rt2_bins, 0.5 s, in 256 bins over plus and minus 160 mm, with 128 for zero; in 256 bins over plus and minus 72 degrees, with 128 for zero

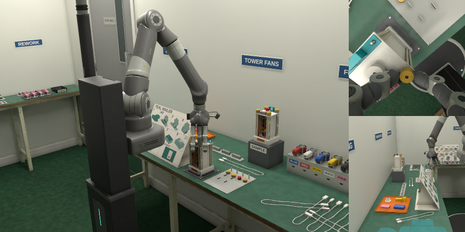R 427 -16 196, 0 -1 -100, -72 -69 1, 23, tips 0 -25 175, 30 102 173, 0 21 177, -30 101 174. Base. Camera -709 -1259 881, 59 75 -31, 78 -63 -4

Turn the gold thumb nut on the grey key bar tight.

0 128 128 128 129 128 128 246 128 131 128 128 138 119 128 125 129 128 140 118 128 128 128
